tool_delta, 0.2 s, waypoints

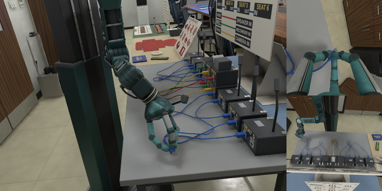R 40 435 547, 23 76 -61, -68 -33 -66, 6, tips 0 -15 151, 3 2 146, -13 8 151. Base. Camera 508, -4 43 90, 99 10 0

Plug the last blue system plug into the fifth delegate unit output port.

R509491502510505486494t498521487i500498500m523477478 B500500500
